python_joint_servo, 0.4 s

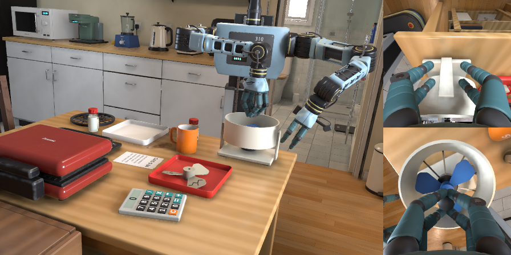R joints 92 7 -93 82 92 -87 -160, 456 44 168, 0 -1 -100, -58 -81 0, 0, tips 20 -6 131, 19 6 131, -19 4 129, -19 -8 129. L joints 86 52 -103 90 114 -64 -164, 488 184 90, -10 -43 -90, 98 -22 0, 45, tips 18 31 131, 19 -31 131, -19 -31 131, -19 30 131. Torso joints 658. Base. Camera 1736 30 498, -94 -15 -30, -18 98 6
right.servo_j([1.603, 0.121, -1.628, 1.427, 1.605, -1.526, -2.786])
right.gripper.move(0.000)
right.move_thumb(0.020, -0.006, 0.131)
right.move_index(0.019, 0.006, 0.131)
right.move_middle(-0.019, 0.004, 0.129)
right.move_ring(-0.019, -0.008, 0.129)
left.servo_j([1.503, 0.908, -1.803, 1.565, 1.982, -1.117, -2.860])
left.gripper.move(0.045)
left.move_thumb(0.018, 0.031, 0.131)
left.move_index(0.019, -0.031, 0.131)
left.move_middle(-0.019, -0.031, 0.131)
left.move_ring(-0.019, 0.030, 0.131)
torso.move(0.658)
base.move(0.000, 0.000, 0.000)

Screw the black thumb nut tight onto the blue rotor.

right.gripper.move(0.001)
right.move_thumb(0.019, 0.003, 0.127)
right.move_index(0.019, -0.008, 0.124)
right.move_middle(-0.019, -0.004, 0.125)
right.move_ring(-0.019, 0.002, 0.125)
left.servo_j([1.430, 0.863, -1.814, 1.551, 1.941, -1.032, -2.833])
left.move_middle(-0.019, -0.030, 0.131)
left.move_ring(-0.019, 0.031, 0.131)
